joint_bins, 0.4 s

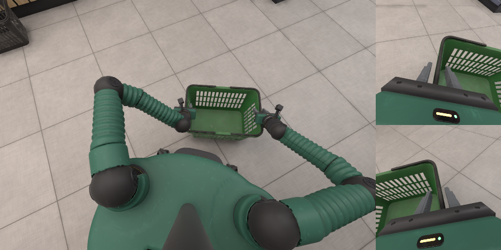R joints 69 99 56 106 18 -32 74, 590 -279 226, 70 11 -70, 16 -99 0, 40. L joints 33 92 47 119 18 -75 125, 528 126 227, 70 12 -70, 16 -99 0, 40. Torso joints 139. Base. Camera 87 12 1100, 35 8 -93, 23 -97 0

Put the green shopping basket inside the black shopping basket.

128 128 128 128 128 129 128 0 129 129 128 129 126 128 129 0 128 128 128 128
